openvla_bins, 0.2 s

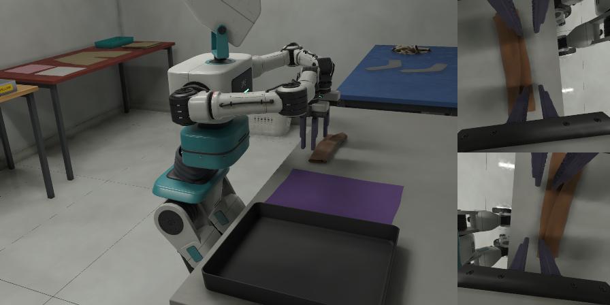R 287 -25 1660, 4 92 39, 90 13 -41, 25. L 355 -76 1776, 4 92 38, -91 -12 40, 25. Base. Camera 661, -4 -92 -38

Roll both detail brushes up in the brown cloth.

147 121 125 125 130 124 129 147 120 126 125 130 124 129 128 128 128
